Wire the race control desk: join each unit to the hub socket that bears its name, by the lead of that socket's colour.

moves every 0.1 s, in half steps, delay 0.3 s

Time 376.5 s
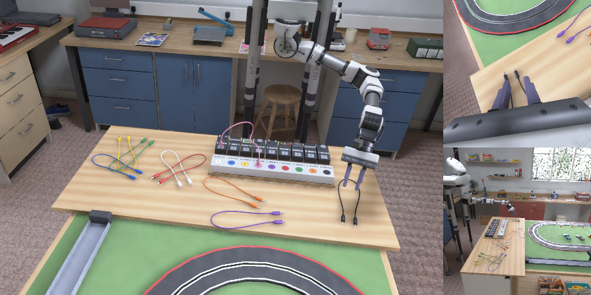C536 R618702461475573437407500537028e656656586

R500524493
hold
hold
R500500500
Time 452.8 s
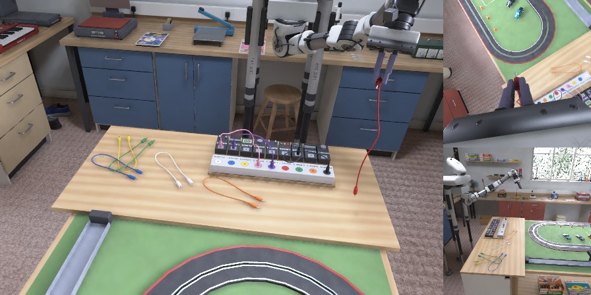C536 R603595449477587456411500546012e618598548

hold
hold
hold
hold
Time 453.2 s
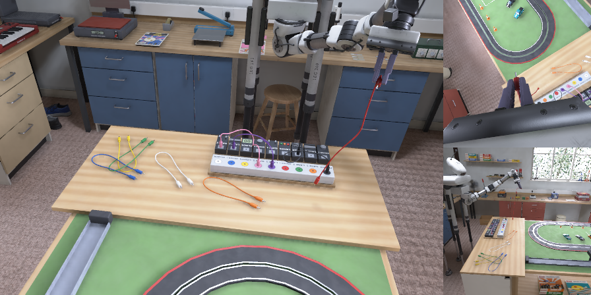C536 R603595449477587456411500546012e618598548

hold
hold
hold
hold
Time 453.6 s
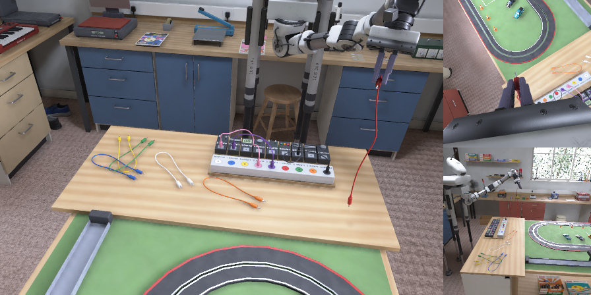C536 R603595449477587456411500546012e618598548

hold
hold
R499524502
R495554504e538552500
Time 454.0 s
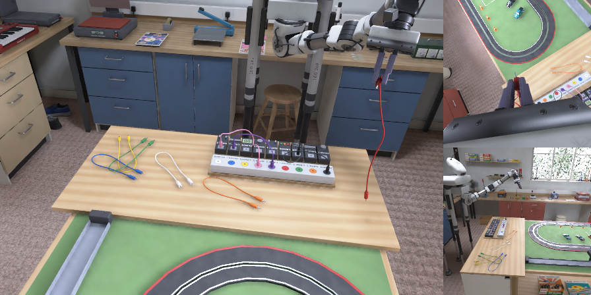C536 R603595449477587456411500546012e618598548

R491594511503500499500e556584504
R479614522508500498500
R456610548516500493500
R434590572526502488500e526538511
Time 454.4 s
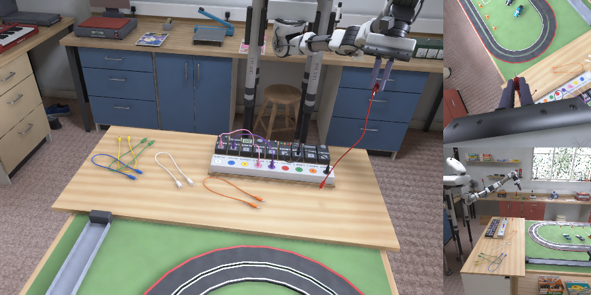C536 R602605450478587456411500546012e625607549

R419572589535502482500e511486512
R414568593543500480500e497444512
R417570592550500477500e475420503
R421576590554500474500e454432488
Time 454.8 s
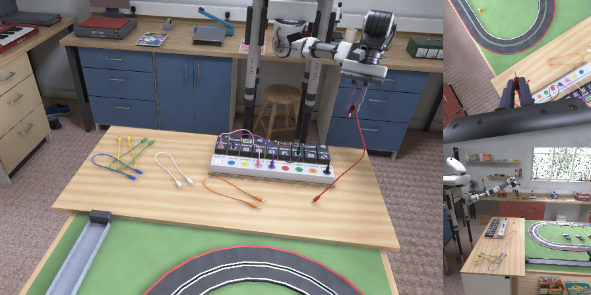C536 R590625462484594470411500546012e632616551

R429586581555500473500e439466469
R437598571552500473500e435494460
R447610559548500476500e434504459
R454616551545500476500e430506461
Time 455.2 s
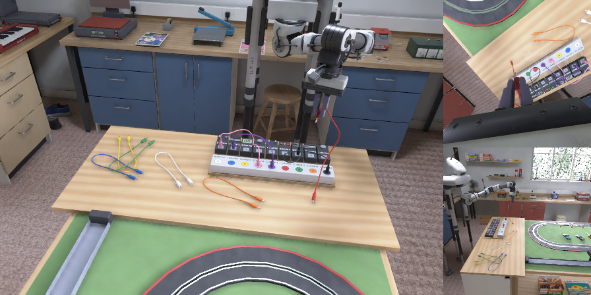C536 R574640480502600504411500546012e625604550

R461620544544500478500e420514458
R466622540545500476500e410530456
R478624528545500476500e401550455
R487626518545500476500e392572458
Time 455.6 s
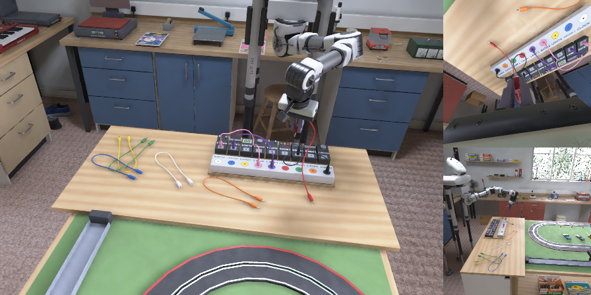C536 R565664491518591536411500546012e610606541

R496620507534500483500e408582466
R499608502521502489500
R502580501508502495500
R502554501
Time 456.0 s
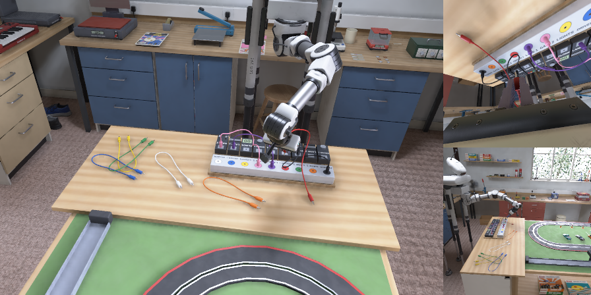C536 R561689496531573561411499546012e590619533

R500526500498500499500
hold
hold
hold
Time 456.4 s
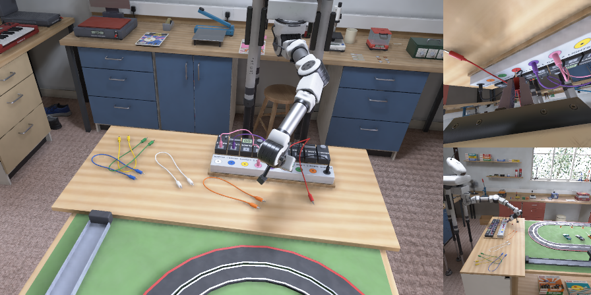C536 R562701496533570564411500547012e585628531

hold
hold
hold
R504510505503500499500
